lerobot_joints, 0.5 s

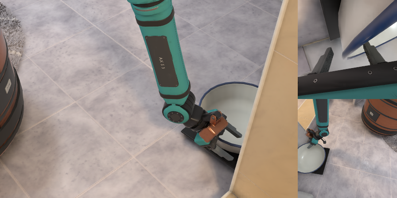R joints -45 74 91 12 -38 16, 742 643 91, 64 46 -62, -37 89 27, 69. Camera 1133 -64 1096, -51 46 -72, 67 74 1
{"j1.pos": -45.1, "j2.pos": 74.4, "j3.pos": 91.5, "j4.pos": 12.4, "j5.pos": -38.4, "j6.pos": 16.1, "grip.pos": 63}

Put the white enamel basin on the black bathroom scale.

{"j1.pos": -45.3, "j2.pos": 64.8, "j3.pos": 104.3, "j4.pos": 11.8, "j5.pos": -41.6, "j6.pos": 17.1, "grip.pos": 90}
